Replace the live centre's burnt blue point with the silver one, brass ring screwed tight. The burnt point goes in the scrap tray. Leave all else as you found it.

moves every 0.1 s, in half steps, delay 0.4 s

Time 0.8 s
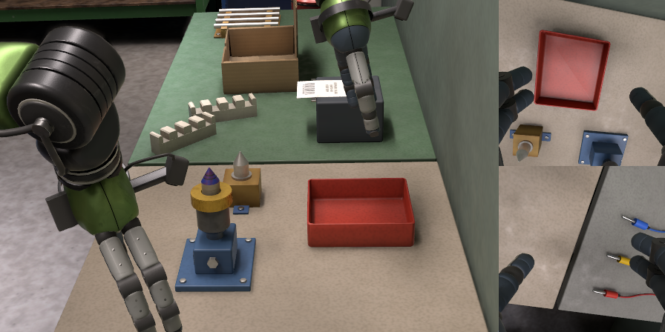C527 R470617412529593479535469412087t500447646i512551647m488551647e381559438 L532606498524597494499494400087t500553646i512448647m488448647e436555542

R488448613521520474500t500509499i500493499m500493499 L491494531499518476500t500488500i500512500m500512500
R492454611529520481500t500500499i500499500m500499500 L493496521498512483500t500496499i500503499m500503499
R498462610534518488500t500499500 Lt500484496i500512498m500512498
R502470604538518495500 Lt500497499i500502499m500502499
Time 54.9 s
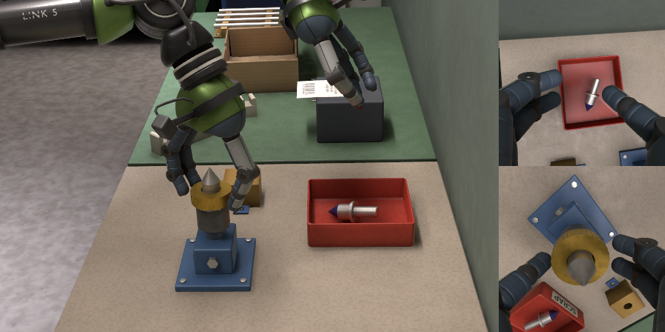C527 R482622476492600505415491552055t500463645i512536647m488535646e387558464 L531605508548586484476495403037t500528645i512474647m488473647e422563549

hold
hold
R495498498499500498500t500504501i500495500m500496501
hold
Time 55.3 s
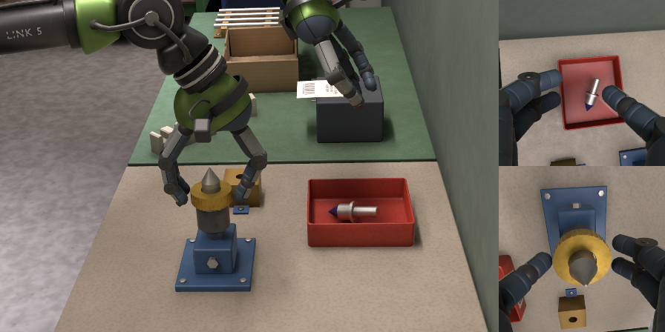C527 R482622476492600501400492499055t500463645i512536647m488535646e384560461 L531605508548586484476495403037t500528645i512474647m488473647e422563549

R493500499t500505500i500495499m500495500
R496500500499506498500t500505500i500495500m500495500
R496500500500526500500t500508498i500494499m500495499
R495500498500554500500t500519494i500487497m500487497
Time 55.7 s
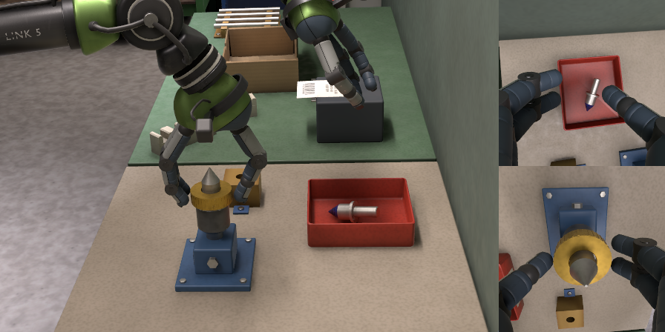C527 R482622476492600500400492498054t500464645i512535647m488535646e384560461 L531605509548586484476495403037t500528645i512474647m488473647e422563549

R495500498500584500500t500529489i500480494m500480494
R495500498500608500500t500527491i500482495m500482495
R495498498500622500500t500524492i500484495m500484495
R493498499500628500500t500522493i500485496m500485496
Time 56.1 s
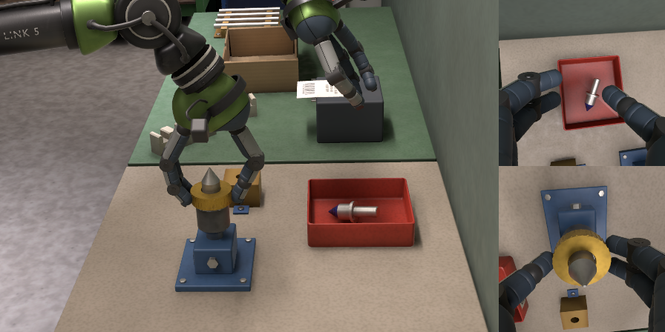C527 R482622476493600501400493506045t500468646i512529647m488530647e383560461 L531605508548586484476495403037t500528645i512474647m488473647e422563549

R494498501500630500500
R494498501498630501500t500521493i500486496m500486496
R496498500498630501500
R496498500499628503500t500521494
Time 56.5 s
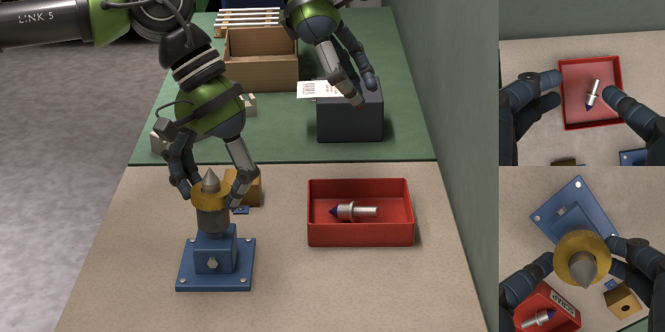C527 R482623475494600505418492556042t500469645i512528646m488528646e386558464 L531605508548586484476495403037t500528645i512474647m488473647e422563549

R496498500501628502500
R496496500501630502500t500523493i500484496m500484496
R496496500501630502500
R496496502501630502500
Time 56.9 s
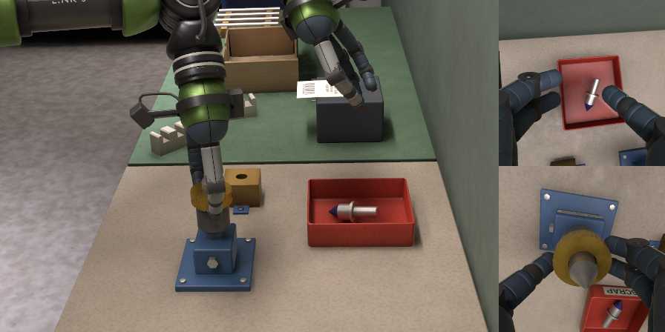C527 R482623475500600508490492599042t500469644i512528646m488528646e396552468 L531605508548586484476495403037t500528645i512474647m488473647e422563549

R496496502501628502500
R496496502501628502500
R498496501502630499500
R497496499502630499500
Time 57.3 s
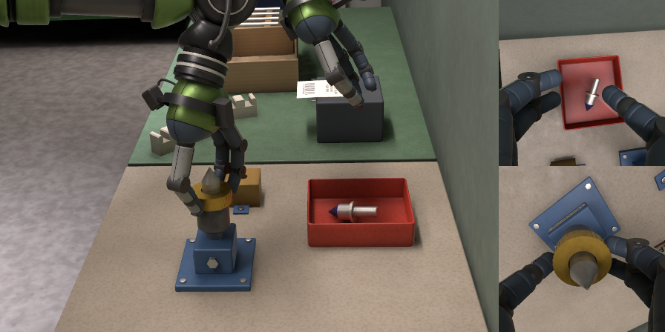C527 R482623475506600506562491578042t500469644i512528646m488528646e407543469 L530605508548586484476495403037t500528645i512474647m488473647e422563549

R497496499502630499500
R497498499503630501500
R497498499504630500500
R499496498504630498500
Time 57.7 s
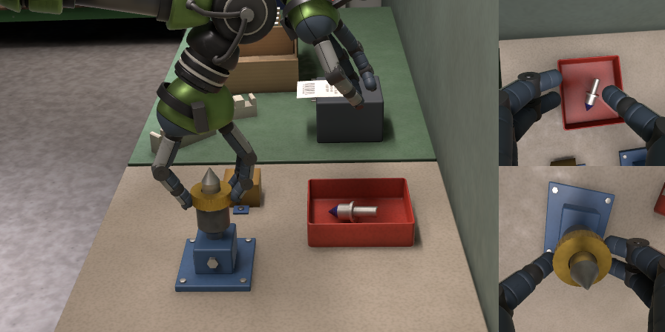C527 R482623476509600500599491513042t500469644i512528646m488528646e414536466 L530605508548586484476495403037t500528645i512474647m488473647e422563549

R499498498504630498500
R499498498502630499500
R499498498502630499500
R499498498502630499500
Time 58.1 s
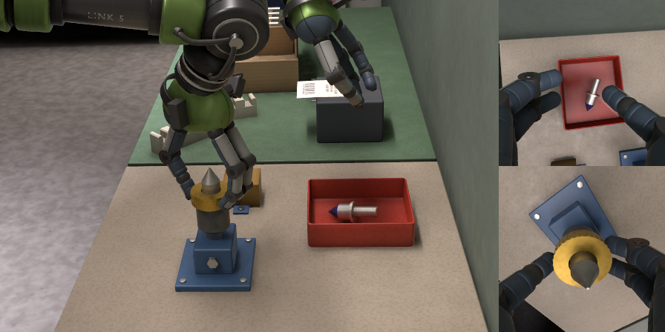C527 R482623476506600494580491440042t500469644i512528646m488528646e410540461 L531605509548586484476495403037t500528645i512474647m488473647e422563549

R496498497501630497500
R496498497501628497500
R496498497501628497500
R496498497501630497500
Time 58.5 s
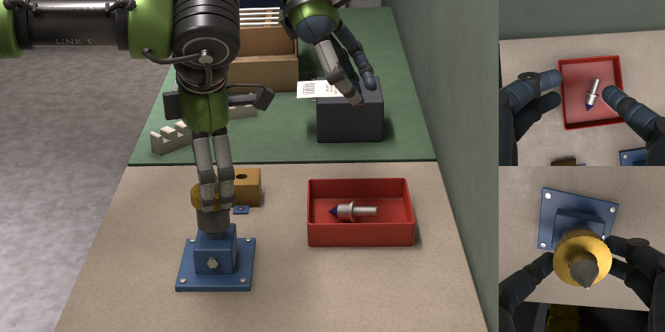C527 R482623476502600491525491403042t500469644i512528646m488528646e400550458 L530605509548586484476495403037t500528645i512474647m488473647e422563549

R496498497501630497500
R496498497501622497500
R496498497500586496500t500522494i500484495m500485496
hold
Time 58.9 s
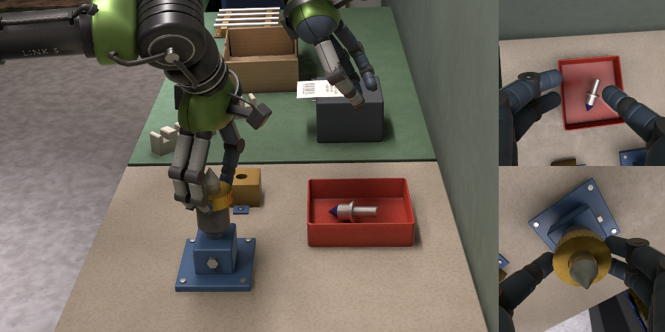C527 R482623476495600493442491419042t500469644i512528646m488528646e390557458 L531605509548586484476495403037t500528645i512474647m488473647e422563549

R495496498499516498500
hold
hold
hold
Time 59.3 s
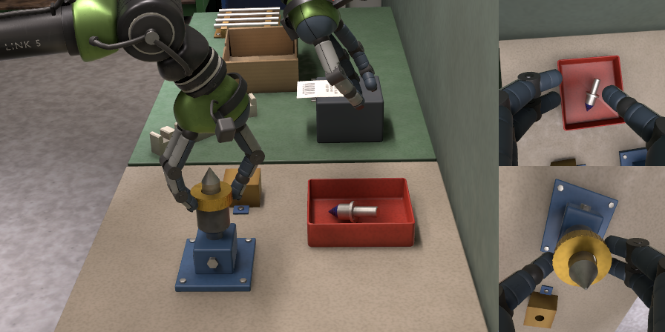C527 R482623476493600498405492469042t500469644i512528646m488528646e384560460 L531605508548586484476495403037t500528645i512474647m488473647e422563549

Rt500517496i500488497m500489497
Rt500506499i500496499m500496499
R495498498500498500500t500499500i500501500m500501500
R496498497500494500500t500498500i500502500m500502500
R497498499500474500500t500498500i500503500m500503500
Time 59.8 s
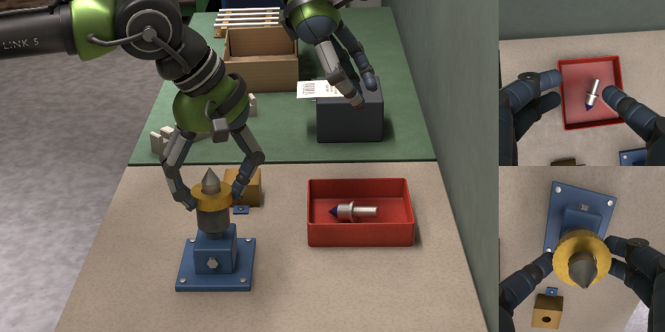C527 R482623476493600498404493473043t500468645i512528646m488528646e383560460 L531605509548586484476495403037t500528645i512474647m488473647e422563549

R497498499498448501500t500498500i500504500m500504500
R497498499498416501500t500498500
R497498499500392500500
R498498501502378499500
R498498501502372499500
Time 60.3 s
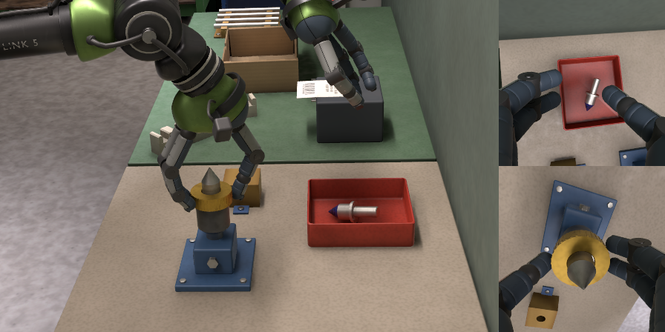C527 R482623475493600497406493468048t500465645i512530646m488530646e383560460 L530605508548586484476495403037t500528645i512474647m488473647e422563549

R500496500502372499500
R500496500502372499500t500501500i500502500m500502500
R499496498500372500500
R497498499500372500500t500500501i500502500
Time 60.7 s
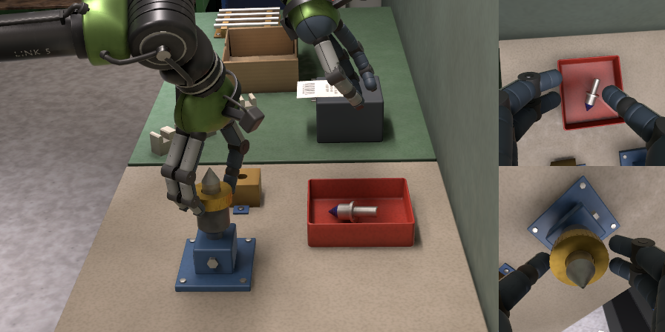C527 R481623475495600493439491421053t500463645i512533646m488533646e387558458 L531605508548586484476495403037t500528645i512474647m488473647e422563549

R496498500500372500500m500502501
R496498502501372502500
R496496502501372502500
R496496500499372503500
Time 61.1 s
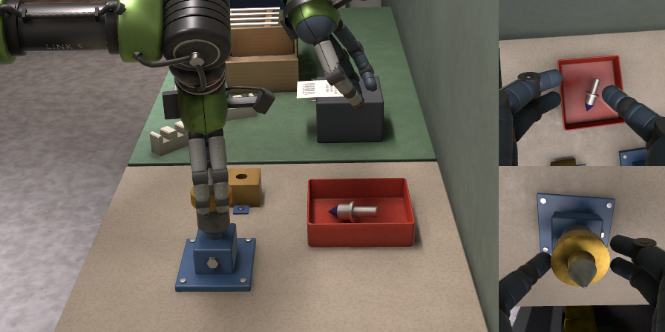C527 R482623475502600491521491403053t500464645i512534646m488534646e397552458 L531605508548586484476495403037t500528645i512474647m488473647e422563549

R496496500498374501500
R496496500498374501500
R496496500500372500500
R495496498499372503500
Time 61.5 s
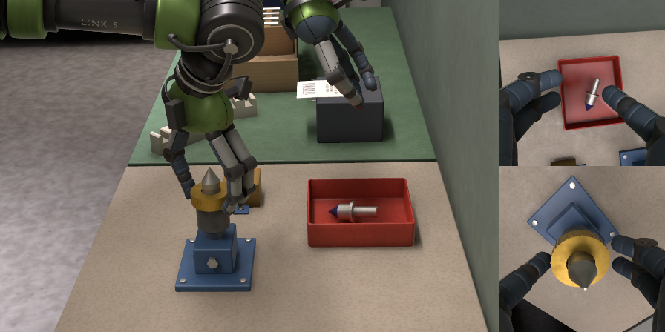C527 R482623475507600495577491437055t500463646i512535646m488536647e408543460 L531605509548586484476495403037t500528645i512474647m488473647e422563549

R495496498498372501500
R496496500498372501500
R494498501498372501500
R495498498498372501500
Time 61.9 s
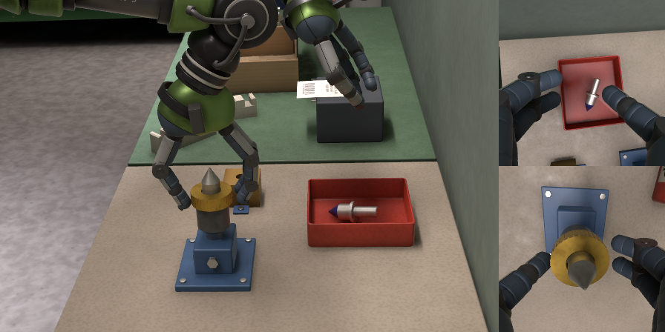C527 R482623475509600502598491518055t500463646i512535646m488536647e414536465 L531605509548586484476495403037t500528645i512474647m488473647e422563549

R495498498498372501500
R495498498497372499500
R495498498497372499500
R495498498499372498500
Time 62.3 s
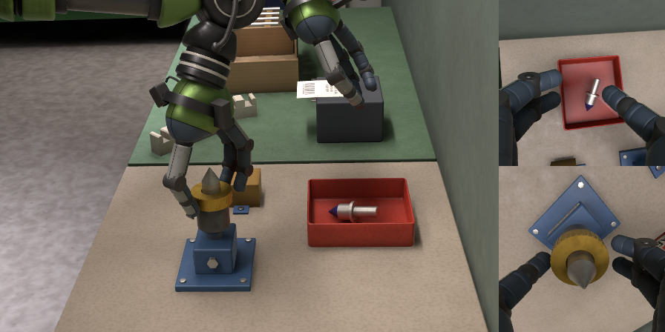C527 R482623476505600507557491581055t500463646i512535646m488536647e409541468 L531605509548586484476495403037t500528645i512474647m488473647e422563549

R496498497500374500500
R496498497499374498500
R497498499499372498500
R497498499499372498500
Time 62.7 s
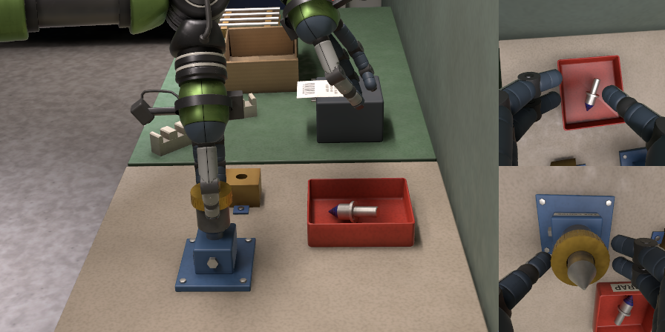C527 R482623476499600508484492598055t500463646i512535646m488536647e398550468 L531605509548586484476495403037t500528645i512474647m488473647e422563549

R497498499499372498500
R498498496499380498500
R498498496498416496500
R500498496
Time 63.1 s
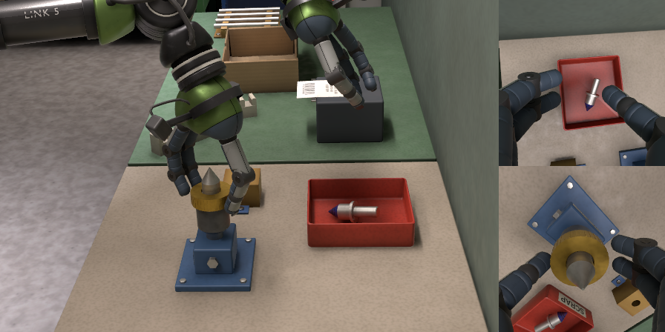C527 R482623476493600505420491559055t500463646i512535646m488536647e388557465 L531605508548586484476495403037t500528645i512474647m488473647e422563549

R499498498501486497500
hold
hold
hold
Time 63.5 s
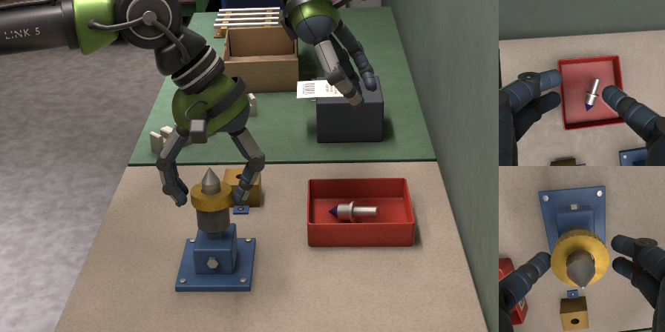C527 R482623476492600500400492504055t500463646i512535646m488536647e383560462 L531605508548586484476495403037t500528645i512474647m488473647e422563549

hold
hold
R495500498
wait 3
R498498501499500503500t500505500i500496501m500495500
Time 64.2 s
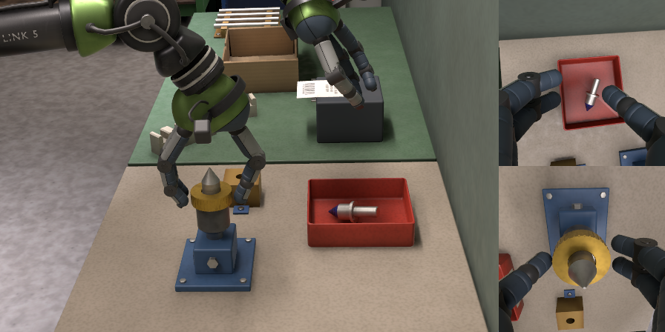C527 R482623476493600500400493498055t500463646i512535646m488536647e383560461 L531605508548586484476495403037t500528645i512474647m488473647e422563549

hold
Rt500505500i500495501m500495500
R497498499500504500500t500500499i500495500m500494500
R497498499500526500500t500504499i500498499m500498499
R496498500500552500500t500508498i500496499m500496499
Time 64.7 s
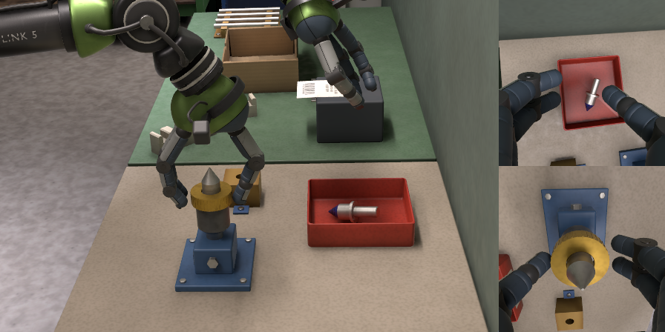C527 R482623475493600500400493498054t500464646i512534646m488535647e383560461 L530605509548586484476495403037t500528645i512474647m488473647e422563549

R497496499500584500500t500513497i500494498m500494498
R497498499500608500500
R497498499500624500500t500513498i500494499m500493499
R496496500497628499500t500513498
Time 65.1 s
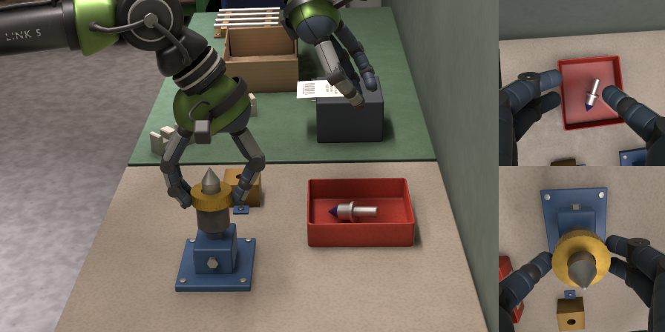C527 R482623476492600500400492500047t500466646i512530647m488530647e383560462 L531605508548586484476495403037t500528645i512474647m488473647e422563549

R495496498497630499500
R496496500497630499500i500493499
R496498500498630501500
R496498500498630501500
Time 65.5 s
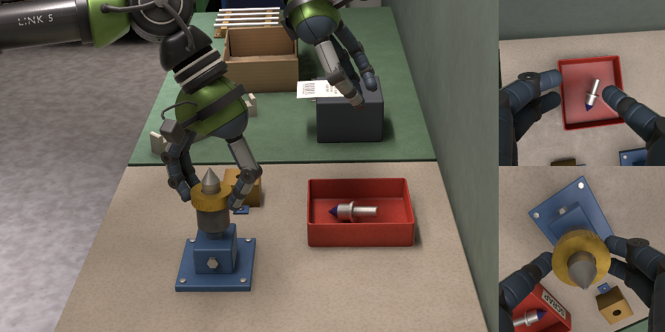C527 R482623476492600505418491556044t500467645i512528646m488528646e387558464 L531605508548586484476495403037t500528645i512474647m488473647e422563549

R496496500498630501500
R496496500498630501500
R496498500499630503500
R496498500501630502500
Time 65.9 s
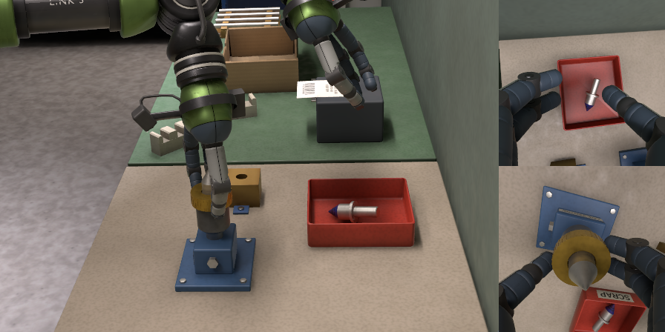C527 R482623476499600508481492598044t500468645i512528646m488528646e396551468 L531605508548586484476495403037t500528645i512474647m488473647e422563549

R496496500501630502500
R496496500501630502500
R496496500501630502500
R496496502501630502500
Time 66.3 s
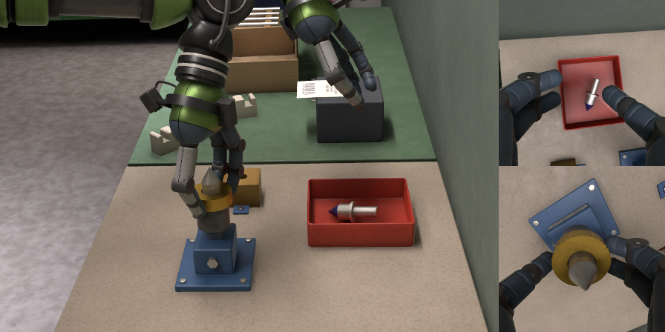C527 R482623476505600506555492583044t500468645i512528646m488528646e408542469 L530605508548586484476495403037t500528645i512474647m488473647e422563549

R496496502500630500500
R498498501502630499500
R497498499502630499500
R497496499502624499500
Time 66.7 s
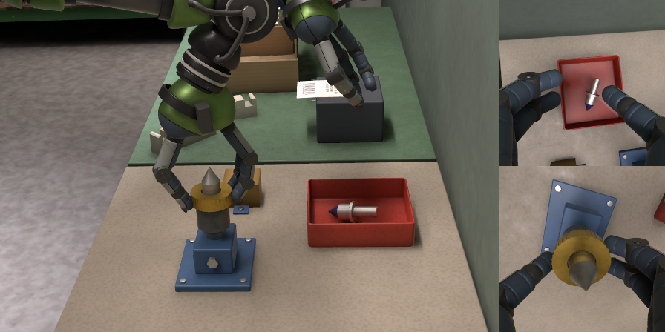C527 R482623475508600501598492521044t500468645i512528646m488528646e415534466 L530605509548586484476495403037t500528645i512474647m488473647e422563549

R496496500502588499500
hold
hold
R497498499502504499500
